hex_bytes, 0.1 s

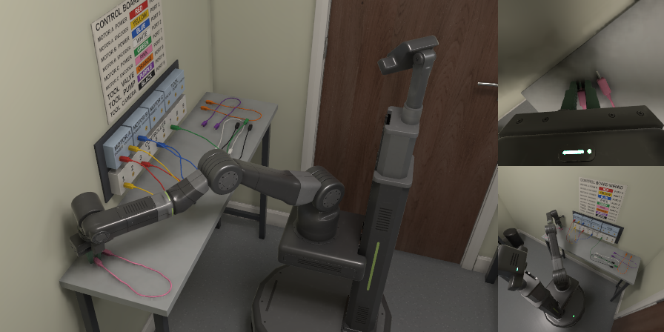R -441 1163 1083, -13 98 16, 75 -1 66, 13. Base. Camera 1177, 1 60 80, 100 -1 0

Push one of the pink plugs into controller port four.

7F9807803800800800BE3800800800
